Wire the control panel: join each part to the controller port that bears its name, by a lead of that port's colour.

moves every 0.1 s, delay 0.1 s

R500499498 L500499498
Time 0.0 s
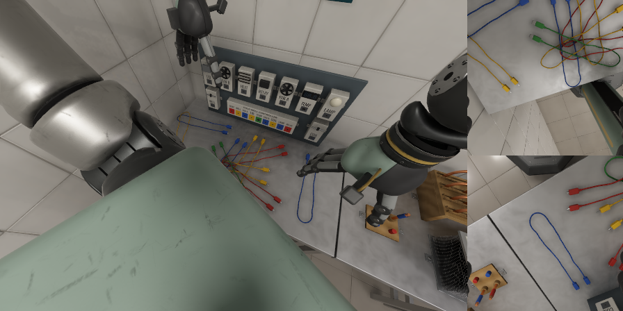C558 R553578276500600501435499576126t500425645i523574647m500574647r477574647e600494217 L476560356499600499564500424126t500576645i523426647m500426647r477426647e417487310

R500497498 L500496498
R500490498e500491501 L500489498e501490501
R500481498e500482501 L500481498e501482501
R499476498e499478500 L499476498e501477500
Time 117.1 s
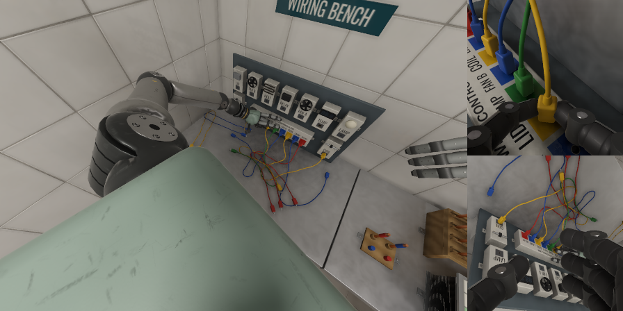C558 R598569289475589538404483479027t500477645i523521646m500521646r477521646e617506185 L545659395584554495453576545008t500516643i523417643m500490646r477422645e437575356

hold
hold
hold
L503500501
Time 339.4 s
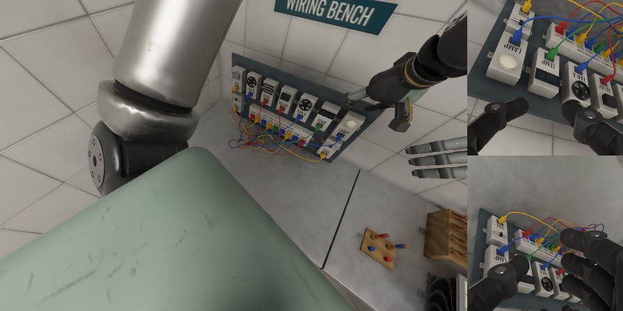C558 R597569288475589538404482479027t500477645i523521646m500521646r477521646e615506184 L584570331512587548402502520028t500524645i523398629m500478646r477402633e507485315

Lr500496496
L498499501500500500500r500494494
hold
hold
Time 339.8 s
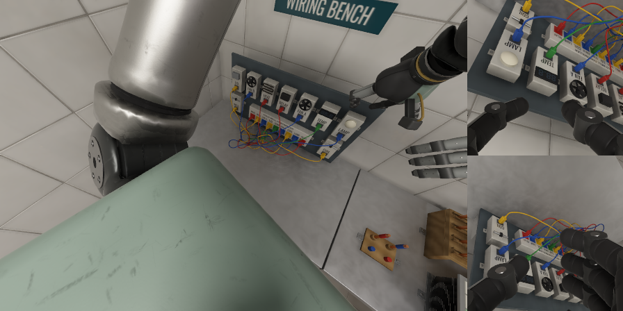C558 R597568288475589538404482479027t500477645i523521646m500521646r477521646e615506184 L584569330511587548402502519028t500524645i523398629m500478646r477401633e507484313

Lr500496496
hold
Lr500496496
Lr500496496
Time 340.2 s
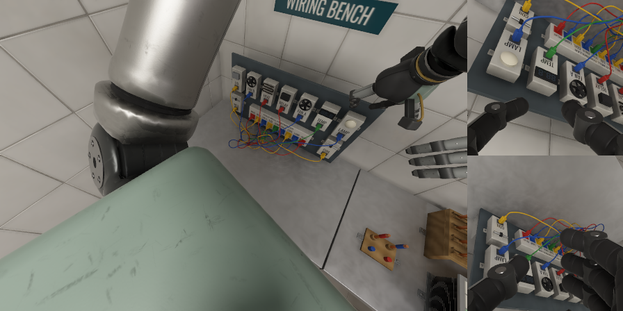C558 R597568288475589538404482479027t500477645i523521646m500521646r477521646e615506184 L584569330511587548402502519028t500524645i523398629m500478646r477401633e507484314

Lr500496496
hold
hold
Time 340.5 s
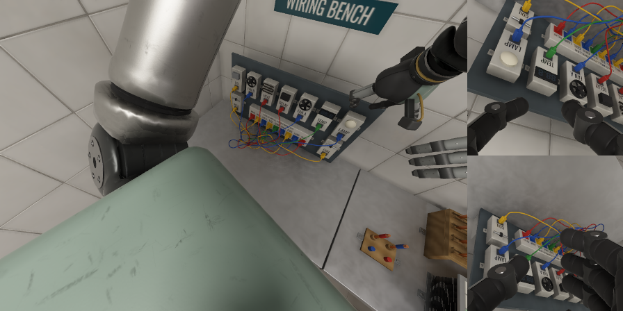C558 R597568288475589538404482479027t500477645i523521646m500521646r477521646e615506184 L584569330511587548402502519028t500524645i523398629m500478646r477402633e507484314

hold
Lr500496496
hold
hold
hold
Lr500496496
hold
hold
Lr500494494
hold
hold
Lr500496496
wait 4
Lr500496496
hold
hold
hold
Lr500496496
done
